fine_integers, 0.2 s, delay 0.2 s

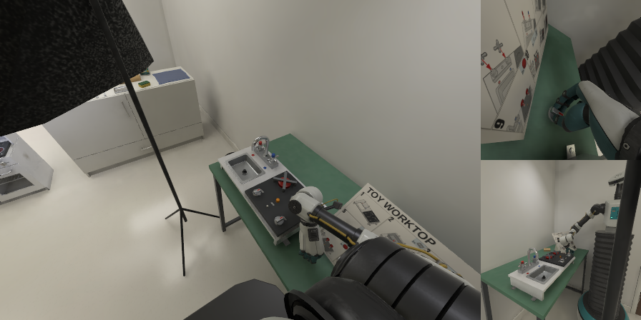R 157 -394 827, 0 0 -100, -90 43 0, 8, tips 15 34 125, 24 57 126, 6 57 125, -10 40 65, -21 39 59. Base. Head -30 44. Camera 61 -46 1552, 62 -36 -70, -50 -87 0
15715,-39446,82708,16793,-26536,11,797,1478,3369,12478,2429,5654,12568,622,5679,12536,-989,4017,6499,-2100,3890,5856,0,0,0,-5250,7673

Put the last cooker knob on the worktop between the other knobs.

15829,-39549,83570,16464,-26668,220,0,1640,4718,12075,2234,4812,12324,575,5173,12338,-984,4004,6087,-2004,3942,5468,1,5,2,-5225,7673
